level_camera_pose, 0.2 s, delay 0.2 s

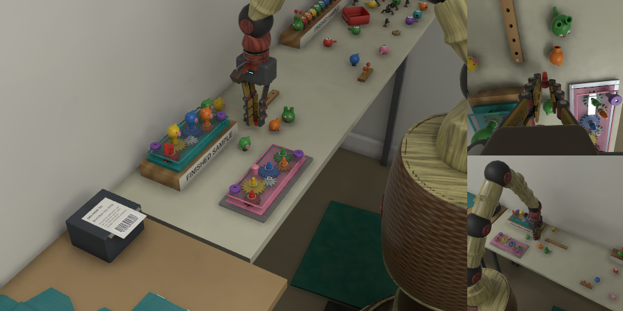R 41 871 1258, 1 100 1, 82 0 -57, 14. Base. Camera 931, -1 62 78, 100 2 0
R510718565501600501582500443014 B500500500

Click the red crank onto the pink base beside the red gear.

R509712551501600500600499504009
